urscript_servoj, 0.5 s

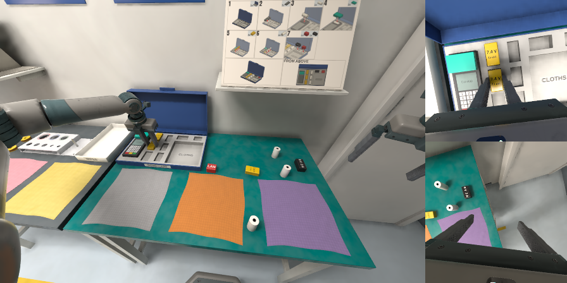R joints 106 78 -85 121 -86 102 -113, 479 -471 209, 15 -7 -99, -42 -91 0, 128. L joints 99 54 -108 93 88 -71 40, 676 388 45, 18 0 -98, 1 -100 0, 35. Torso joints 596. Base. Head 6 40. Camera 139 9 550, 76 8 -65, 11 -99 0
servoj([1.8556, 1.3693, -1.4916, 2.1033, -1.4986, 1.7847, -1.9756]) # right
rq_move(0) # right
servoj([1.7197, 0.9389, -1.8773, 1.6231, 1.5334, -1.2411, 0.7013]) # left
rq_move(185) # left
set_torso([0.596])
set_base([0.000, 0.000, 0.0000])
set_head([0.1058, 0.6994])

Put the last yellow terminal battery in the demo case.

servoj([1.7328, 0.9485, -1.8682, 1.6311, 1.5471, -1.2551, 0.6963]) # left
rq_move(155) # left
set_base([0.000, 0.000, 0.0001])
set_head([0.1048, 0.6974])
